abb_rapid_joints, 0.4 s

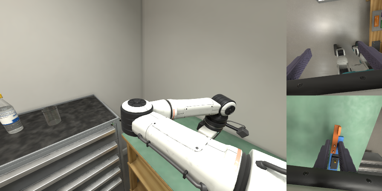R joints 88 -8 94 124 96 93 63, 261 -481 100, 7 6 -100, 0 100 6, 22. L joints 125 39 -99 102 -60 98 -117, 409 163 319, 0 0 -100, 0 -100 0, 128. Torso joints 408. Base. Head -40 25. Camera 141 -59 560, 70 -58 -42, -64 -77 0
T_ROB_R: MoveAbsJ [88.0,-7.7,93.8,124.3,96.1,92.7,63.5], vmax, fine, tool0;
T_ROB_R: g_MoveTo 22.4;
T_ROB_L: MoveAbsJ [125.2,38.6,-98.6,101.8,-60.5,97.8,-116.8], vmax, fine, tool0;
T_ROB_L: g_MoveTo 128.0;
Set_torso [408.3];
Set_base [0.0,0.0,0.0];
Set_head [-39.9,25.1];

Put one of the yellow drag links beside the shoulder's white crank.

T_ROB_R: MoveAbsJ [90.2,-6.1,89.8,124.0,91.2,94.6,63.4], vmax, fine, tool0;
T_ROB_R: g_MoveTo 22.5;
Set_base [0.1,-0.1,0.0];
